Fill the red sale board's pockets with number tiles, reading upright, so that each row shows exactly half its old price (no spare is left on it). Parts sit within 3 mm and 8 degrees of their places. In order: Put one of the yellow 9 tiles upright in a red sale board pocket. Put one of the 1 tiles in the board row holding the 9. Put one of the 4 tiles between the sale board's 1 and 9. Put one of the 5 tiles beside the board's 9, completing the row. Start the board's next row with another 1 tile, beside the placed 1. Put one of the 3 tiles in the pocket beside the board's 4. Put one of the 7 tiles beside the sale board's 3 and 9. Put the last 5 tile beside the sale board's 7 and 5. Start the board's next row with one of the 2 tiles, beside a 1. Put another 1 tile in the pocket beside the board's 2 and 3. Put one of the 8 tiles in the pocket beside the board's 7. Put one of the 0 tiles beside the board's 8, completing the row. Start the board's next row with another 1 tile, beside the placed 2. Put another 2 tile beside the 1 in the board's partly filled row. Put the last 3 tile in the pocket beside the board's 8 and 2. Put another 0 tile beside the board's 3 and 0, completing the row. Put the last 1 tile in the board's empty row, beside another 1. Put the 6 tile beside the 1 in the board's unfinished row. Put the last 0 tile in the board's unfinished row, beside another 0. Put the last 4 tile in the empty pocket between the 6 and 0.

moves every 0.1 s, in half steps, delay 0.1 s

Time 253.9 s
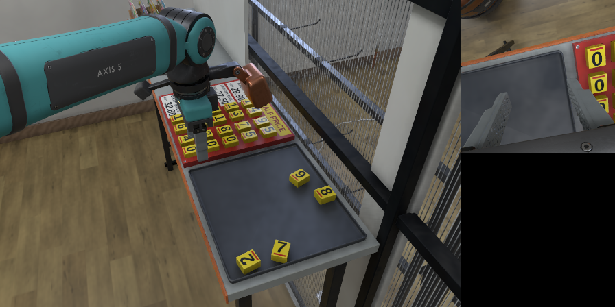C540 R477625400499600500469500595066

hold
hold
hold
hold
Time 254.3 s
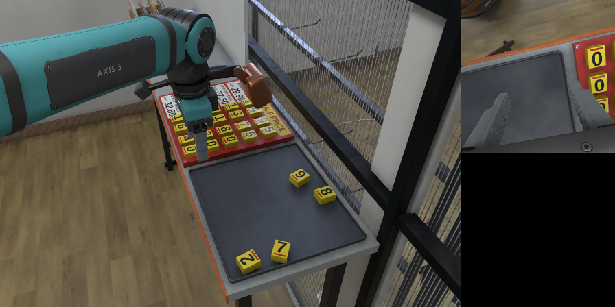C540 R477625400499600500469500595066

done
